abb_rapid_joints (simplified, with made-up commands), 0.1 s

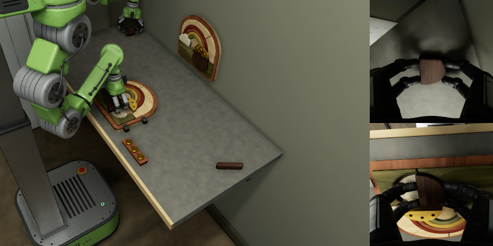R joints -29 -46 47 109 124 143 64, 272 -92 23, 0 0 -100, 1 100 0, 43, tips 18 -30 132, 18 28 130, -18 28 130, -18 -29 130. L joints 19 50 12 22 142 105 -82, 623 400 8, -8 5 -100, 86 -51 -10, 43, tips 19 30 132, 18 -28 130, -18 -28 130, -18 28 131. Torso joints 760. Base. Camera -167 -1005 984, 47 51 -72, 80 -59 10
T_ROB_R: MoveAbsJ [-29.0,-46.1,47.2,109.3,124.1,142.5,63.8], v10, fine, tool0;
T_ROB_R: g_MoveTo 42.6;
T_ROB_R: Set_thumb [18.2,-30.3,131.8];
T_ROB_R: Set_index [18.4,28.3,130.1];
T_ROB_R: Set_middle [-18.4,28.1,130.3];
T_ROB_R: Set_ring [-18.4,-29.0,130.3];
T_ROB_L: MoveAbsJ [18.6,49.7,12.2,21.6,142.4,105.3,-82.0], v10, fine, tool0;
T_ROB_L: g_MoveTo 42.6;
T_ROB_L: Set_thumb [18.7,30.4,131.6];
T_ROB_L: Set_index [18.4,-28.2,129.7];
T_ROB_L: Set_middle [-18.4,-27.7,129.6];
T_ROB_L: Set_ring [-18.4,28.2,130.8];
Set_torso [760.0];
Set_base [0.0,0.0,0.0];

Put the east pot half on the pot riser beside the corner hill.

T_ROB_R: MoveAbsJ [-29.1,-46.2,47.2,109.3,124.0,142.6,63.8], v10, fine, tool0;
T_ROB_R: g_MoveTo 27.4;
T_ROB_R: Set_thumb [18.2,-27.3,130.8];
T_ROB_R: Set_index [18.4,23.3,128.1];
T_ROB_R: Set_middle [-18.4,23.1,129.3];
T_ROB_R: Set_ring [-18.4,-24.0,129.3];
T_ROB_L: MoveAbsJ [18.6,48.9,13.5,21.9,142.0,106.3,-82.6], v60, fine, tool0;
T_ROB_L: g_MoveTo 27.7;
T_ROB_L: Set_thumb [18.6,25.2,129.6];
T_ROB_L: Set_index [18.4,-18.3,125.9];
T_ROB_L: Set_middle [-18.4,-18.2,126.6];
T_ROB_L: Set_ring [-18.4,17.5,126.2];
Set_base [-0.1,0.0,0.0];
